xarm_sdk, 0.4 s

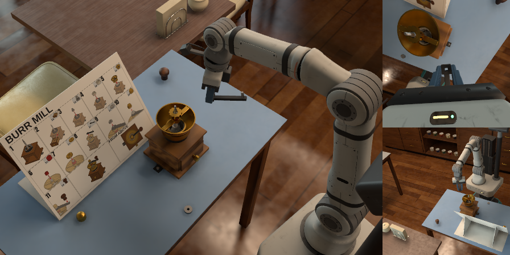R 518 75 219, 3 8 -100, 60 -80 -5, 23. Camera -115 705 1245, 45 -40 -80, -65 -76 1
arm.set_servo_cartesian([518.2, 75.3, 218.6, -177.3, -3.8, 36.5])
arm.set_gripper_position(181)

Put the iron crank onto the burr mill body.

arm.set_servo_cartesian([538.7, 130.8, 253.2, -175.6, -9.5, 67.5])
arm.set_gripper_position(90)
